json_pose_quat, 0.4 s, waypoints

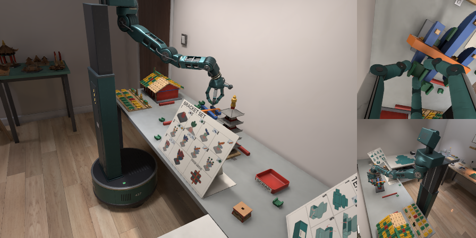R 412 -511 186, -5 1 -100, -98 21 5, 29, tips 0 -20 152, 21 12 152, -21 12 152. Base. Camera -503 -1500 729, 50 74 -45, 84 -53 5
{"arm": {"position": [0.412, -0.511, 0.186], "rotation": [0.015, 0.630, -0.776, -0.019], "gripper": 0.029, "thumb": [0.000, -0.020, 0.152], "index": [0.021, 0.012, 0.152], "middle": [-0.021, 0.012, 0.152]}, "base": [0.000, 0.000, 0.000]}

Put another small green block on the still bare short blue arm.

{"arm": {"position": [0.413, -0.510, 0.178], "rotation": [0.004, 0.624, -0.781, -0.009], "gripper": 0.014, "thumb": [0.000, -0.018, 0.151], "index": [0.013, 0.010, 0.150], "middle": [-0.015, 0.010, 0.150]}}
